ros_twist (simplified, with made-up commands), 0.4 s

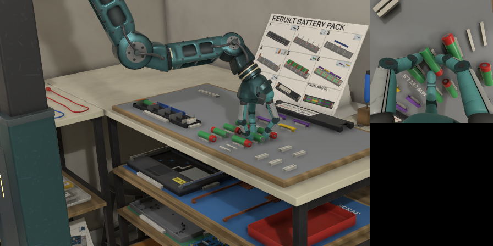R 468 -174 35, -4 0 -100, -48 88 2, 30, tips 0 -27 152, 15 8 155, -23 13 153. Base. Camera -549 -1343 594, 53 79 -32, 81 -58 -6

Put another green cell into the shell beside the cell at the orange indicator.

twist: {linear: {x: 0.000, y: 0.011, z: 0.060}, angular: {x: 0.00, y: 0.00, z: -0.03}}
gripper: {position: 0.016}
thumb: {thumb_x: 0.000, thumb_y: 0.000, thumb_z: 0.000}
index: {index_x: 0.000, index_y: 0.000, index_z: 0.000}
middle: {middle_x: 0.000, middle_y: 0.000, middle_z: 0.000}
cmd_vel: {linear: {x: 0.000, y: 0.000}, angular: {z: 0.000}}
